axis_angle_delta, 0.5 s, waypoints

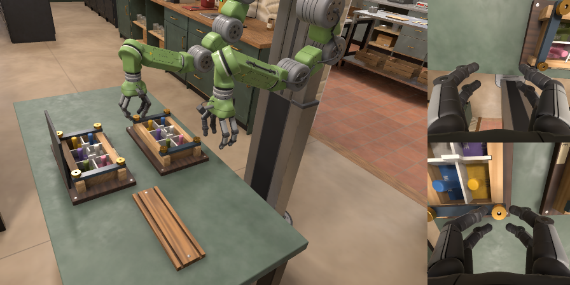R 565 -193 91, 0 0 -100, 100 -2 0, 36, tips 18 -26 147, 18 26 146, -18 21 145, -18 -21 145. L 440 199 167, 0 0 -100, 3 -100 0, 69, tips 18 43 147, 18 -43 146, -18 -42 146, -18 42 147. Base. Camera 964 850 697, -51 -66 -55, -82 57 9

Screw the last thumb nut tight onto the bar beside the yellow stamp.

right position: 0.0 1.2 0.3; rotation: 0.00 0.00 1.00 63.2; gripper: 3.6; thumb: 0.0 -0.1 0.0; index: 0.0 0.0 0.0; middle: 0.0 0.5 0.2; ring: 0.0 -0.5 0.2
left position: 0.0 0.0 0.0; gripper: 7.0; thumb: 0.0 0.0 0.0; index: 0.0 0.0 0.0; middle: 0.0 0.0 0.0; ring: 0.0 0.0 0.0
base: 0.0 0.0 0.0
